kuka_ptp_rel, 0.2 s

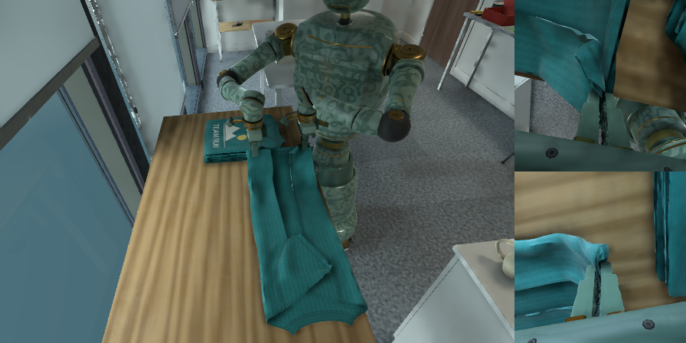R joints 75 25 -70 96 115 -127 -24, 489 -107 928, 0 -1 -100, -72 -69 1, 4. L joints 86 18 -90 118 115 -112 89, 349 23 928, -1 0 -100, -73 -69 1, 5. Torso joints 317. Base. Camera 1151 442 1617, -57 -47 -68, -60 80 -4

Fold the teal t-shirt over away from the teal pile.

R: PTP_REL {A1 2.98, A2 -0.66, A3 -1.23, A4 -1.05, A5 3.65, A6 -1.54, A7 1.54}
R: GRIP(0.0)
L: PTP_REL {A1 1.87, A2 0.71, A3 1.07, A4 0.21, A5 2.80, A6 0.16, A7 -0.64}
L: GRIP(6.8)
